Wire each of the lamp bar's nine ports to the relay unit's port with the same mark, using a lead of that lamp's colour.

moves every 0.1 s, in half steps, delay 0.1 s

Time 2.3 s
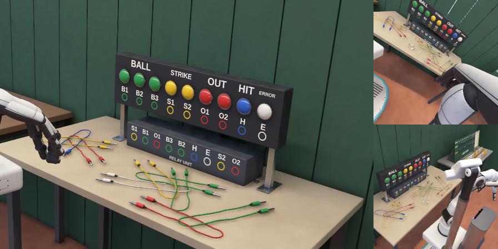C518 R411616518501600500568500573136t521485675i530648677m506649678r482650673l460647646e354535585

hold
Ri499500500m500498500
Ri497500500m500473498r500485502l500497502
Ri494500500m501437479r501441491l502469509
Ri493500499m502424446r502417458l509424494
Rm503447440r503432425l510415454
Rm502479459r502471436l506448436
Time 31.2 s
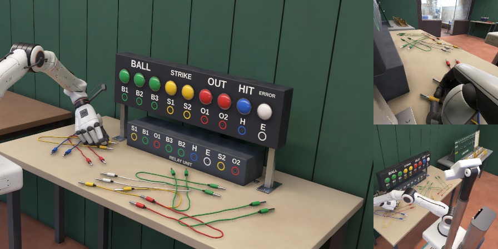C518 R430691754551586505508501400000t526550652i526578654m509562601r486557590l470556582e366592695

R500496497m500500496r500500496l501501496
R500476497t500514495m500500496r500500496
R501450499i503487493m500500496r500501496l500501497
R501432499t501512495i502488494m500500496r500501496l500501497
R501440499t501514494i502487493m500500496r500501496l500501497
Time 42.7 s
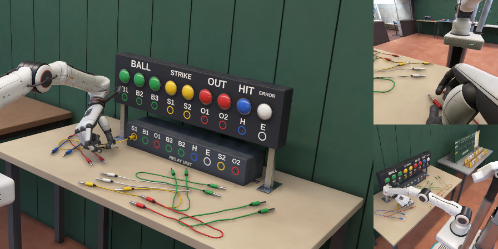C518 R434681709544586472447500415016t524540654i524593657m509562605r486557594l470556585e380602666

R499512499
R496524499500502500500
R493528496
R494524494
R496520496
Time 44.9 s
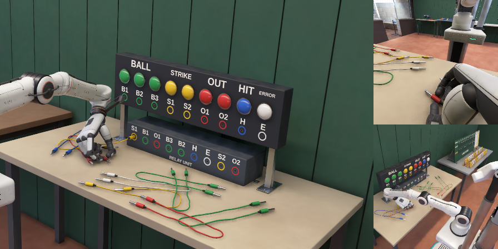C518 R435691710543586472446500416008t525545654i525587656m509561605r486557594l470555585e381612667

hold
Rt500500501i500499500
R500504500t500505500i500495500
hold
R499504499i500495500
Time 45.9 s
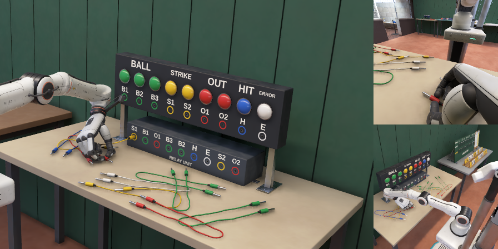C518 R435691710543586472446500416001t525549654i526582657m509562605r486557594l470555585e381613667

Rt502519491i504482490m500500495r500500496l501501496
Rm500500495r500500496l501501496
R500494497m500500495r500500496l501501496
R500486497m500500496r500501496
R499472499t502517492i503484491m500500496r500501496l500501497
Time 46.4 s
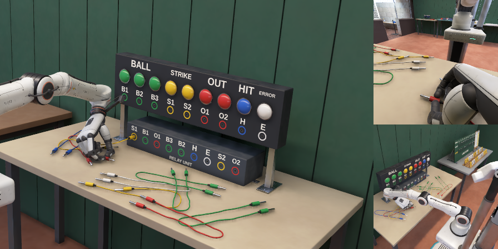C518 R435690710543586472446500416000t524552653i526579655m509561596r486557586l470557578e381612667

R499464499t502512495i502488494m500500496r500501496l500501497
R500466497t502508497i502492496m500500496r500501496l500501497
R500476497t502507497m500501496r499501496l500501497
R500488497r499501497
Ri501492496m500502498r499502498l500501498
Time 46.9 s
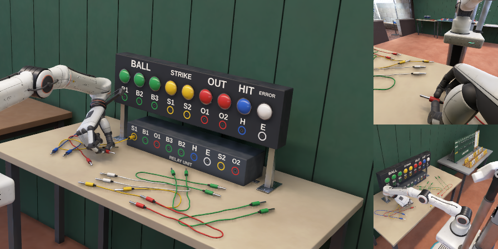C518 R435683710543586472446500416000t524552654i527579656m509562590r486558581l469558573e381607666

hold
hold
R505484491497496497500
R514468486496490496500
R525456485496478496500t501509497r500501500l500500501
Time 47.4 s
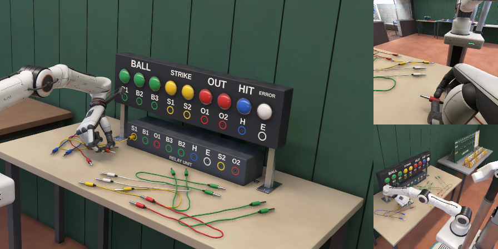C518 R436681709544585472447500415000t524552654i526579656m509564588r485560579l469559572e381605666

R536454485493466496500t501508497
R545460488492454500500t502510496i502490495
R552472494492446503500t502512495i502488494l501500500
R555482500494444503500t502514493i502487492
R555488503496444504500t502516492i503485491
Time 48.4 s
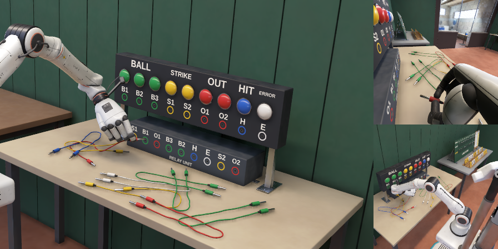C518 R464669711549586513537493408000t524552654i526579656m509564588r486561579l469560572e377566650

R541498506506442506500
R531500505507444507500
R521506504507450507500
R519530509504468504500
R517554517
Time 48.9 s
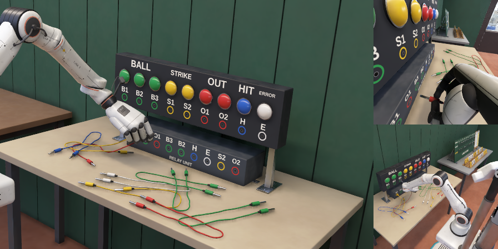C518 R472669714533587537575499434000t524552654i526579656m509564588r486561579l469560572e379556639

R513556518
R510538512
R506520506
Rt503518491i504482490
Rt503514493i503486492m500501499r500501499l500500499
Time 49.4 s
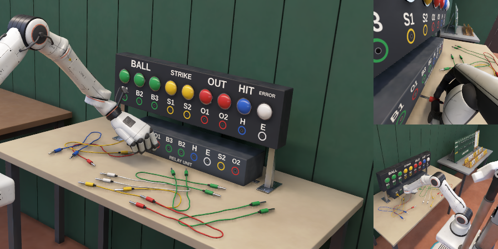C518 R476680718530587539579500438000t524552654i526579656m509564588r486561579l469560572e383562643

Rt502509496i502490495r500502498l500501499
Ri502491495r500501499
Rm500500501l501500500
hold
hold
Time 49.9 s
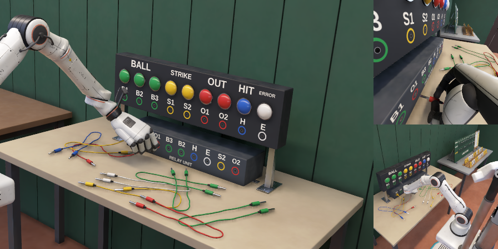C518 R476680718531587539579500438000t524552654i526579657m509565588r486562578l468560571e383562643

R500496506501500499500
R502492510503500497500
R504494510
R507498507
R509500508
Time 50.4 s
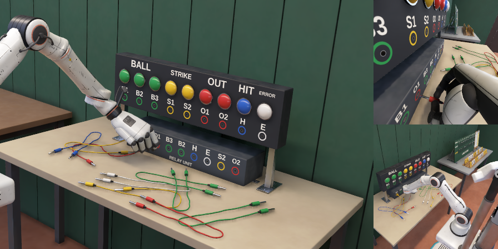C518 R476679720532586540579500438000t524552654i526579657m509565589r486562578l468560571e383563644

R509498511
R509498511
R507498510i502490495r499500501l501499501
R504498507t502512494i502488493
Rt502514493i502486492
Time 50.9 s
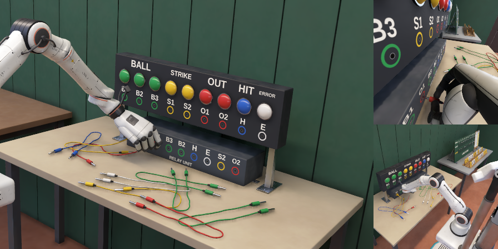C518 R479679723532586540578500438000t524552654i527579657m509565589r486562579l469559572e384565645

Rt502513494r500500499
Rt502510496i502490495l500501499
Rt502509496i502491495
R501498501t502513494i503487492l501500500
R506500506t503518491i504482489
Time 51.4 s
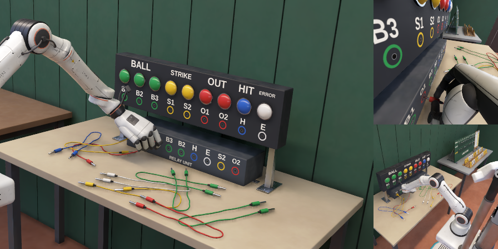C518 R479679723532586540578500438000t524552654i526579657m509565589r486561579l468560571e384565645

R509502511t503521489i504480487
R512502517t504524487i505477485
R512502517t505526486i506475484
R513500518
R513500518
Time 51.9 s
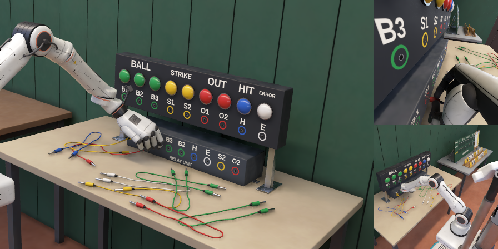C518 R481679726532586540578500438000t523552654i526579657m509565589r486561579l469559572e385568647

R512500514i506475483
R509500511
R510500512
R509500514
hold
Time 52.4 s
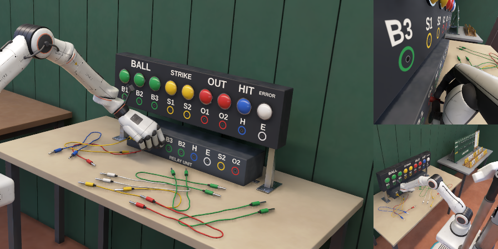C518 R482679727532586540578500438000t522553654i526579657m509565589r486561579l469559572e386570648

hold
R504500507t504516492i503484491
R503500503t501503499i501497499l500500501
R500500500t500499500i500501500l500500501
R499500499t500498500i500502500l501500500
R498502496t500498500l501500500
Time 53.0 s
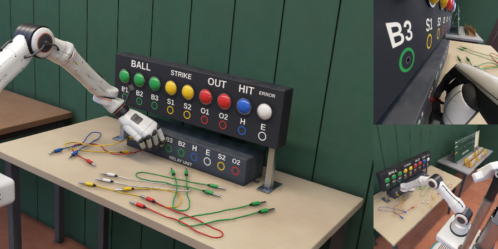C518 R482679728532586540579500438000t522551654i526581657m509565589r486561579l468559572e386569647

R496500493t500497500i499502500
R488492483t501492500i499509500m500499505r500498503l501498503
R481480474t501486502i498514499m500497510r500498505l501497504
R471462461t501484502i498516500m500497511r500497510l501497508
R459454459501502501500t500489502i498512501m500499510l501499505
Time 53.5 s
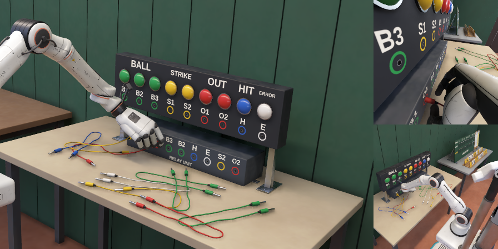C518 R478674722532586540579500438021t523536655i524595656m509561598r486559585l469556577e383562643

R447462486506520497500t500495500i499506501r500499504
R435482519508536491500m500501504r500500503l501500502
R419504547505534491500r500500503l500500502
R412520555500526497500r500500503l500500502
R428538544494514503500r500500503l500500503
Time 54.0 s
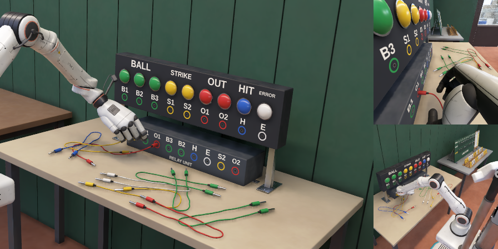C518 R462670726544582537564500423029t523531655i523601657m509562605r486558591l469556581e375561646

R448552528493504507500
R468548516496498507500l501500502
R479534510499498507500
R489516503
R497504500
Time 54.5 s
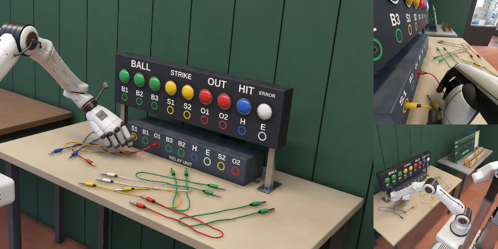C518 R451681732541586531561500420029t523531655i523601657m509562605r486558594l470556584e371570655

R499500499
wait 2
R500494500
R501488499
R504480496
R508478491
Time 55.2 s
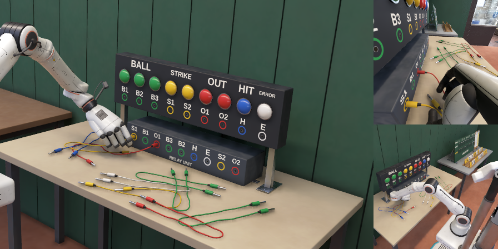C518 R451679732541586532561500421029t523531655i523601657m509562605r486558594l470556584e371569655

R518482484
R528490477
R535496472
R536500471
R532510475
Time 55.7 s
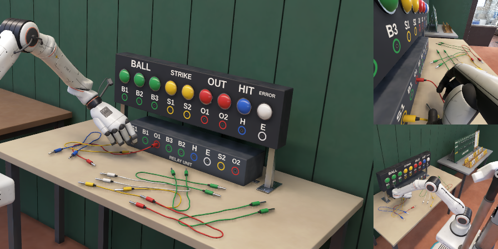C518 R457676727541586532561500421029t523531655i523601657m509562605r486558594l470556584e373566652

R526520478
R518530487
R506532497
R488522510
R471506522
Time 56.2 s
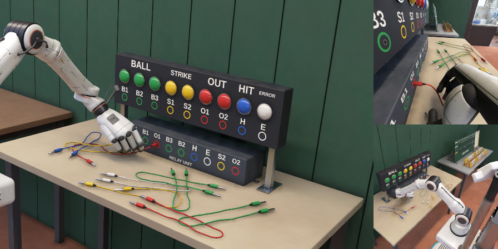C518 R463682723541586532561501421029t523531655i523601657m509562605r486558594l470556584e377568652

R462500525
R462500525t500499500
R468500522
R472500518
R479500513
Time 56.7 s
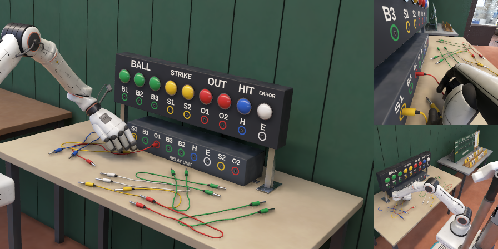C518 R454682730541586532561500421028t523532655i523601657m509562605r486558594l470556584e372571656

R486500509
R492500503
Rt501498501
hold
hold
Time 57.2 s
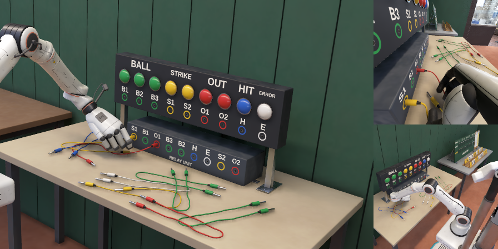C518 R451682732541586532561500421029t524531656i523601657m509562605r486558594l470556584e371571656

R508508497500508500500t500500499i500499499
R513516495497514500500t500505499i501496499
R511524494497510500500
R507526493500504500500i501495500
R504526493t501505500i500495500
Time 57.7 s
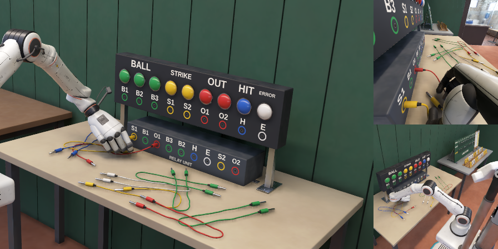C518 R453686731543586528555499417023t523535655i524598656m509562605r486558594l470556584e373575658

R501524496i500495500
R499516499t500504500i500495500
R499508499i500495500
R499506499t500502500i501495500
Rt500503500i501495500
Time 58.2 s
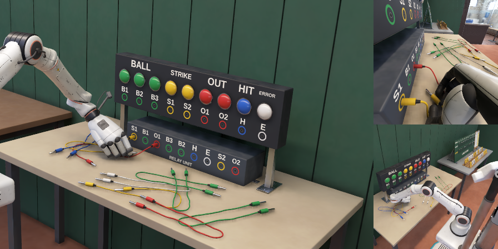C518 R453690731543586528555500417015t524540655i525590657m509562605r486558594l470556584e374578660

Rt500503500i501495500
Rt499504500i500495500
Rt499504500i500495500
Rt499504500i500495500
Rt500504500i501495500
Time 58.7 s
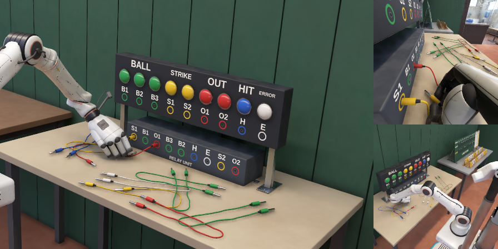C518 R453690731543586528555500417007t525544654i525583657m509562605r486558594l470556584e374578660

Rt500504500i501495500
Rt499500500i500499500
Rt500507498i501493497m500500498r500500498l500500498
Rt501513495i502487493m500499495r500500496l501500496
Rt501517493i503484491r500500496
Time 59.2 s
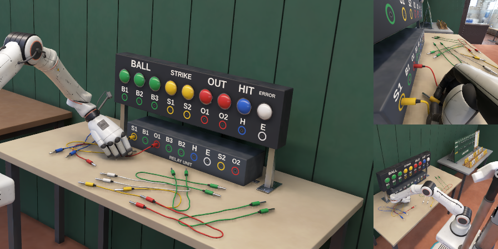C518 R453690731543586528555500417001t525548654i526578656m509562604r486558593l470556583e374578660

R500504497t501516494m500500495r500500496l501501496
R500506497i503486492m500500495r500500496l501501496
Rr500500496
Ri503485492m500500496r500501496l500501497
Rt502516493m500500496r500501496l500501497
